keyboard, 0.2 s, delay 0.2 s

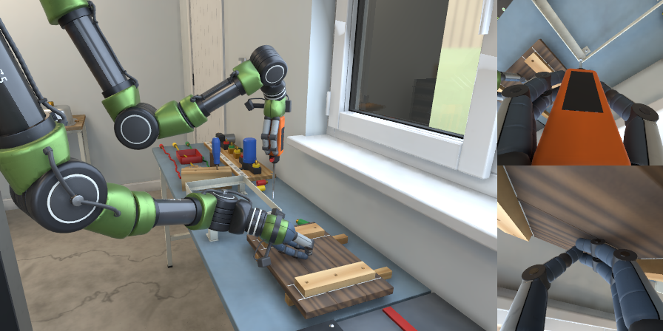R 135 453 734, 68 65 33, -67 38 63, 0, tips 0 -5 144, 12 3 144, -12 5 146. L 72 258 954, -1 100 2, 36 -1 93, 35, tips 0 27 144, 12 -25 146, -12 -25 146. Base. Camera 511, 0 31 95, 100 0 0

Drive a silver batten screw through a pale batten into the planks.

L> d12 f4 s38 e3 x15
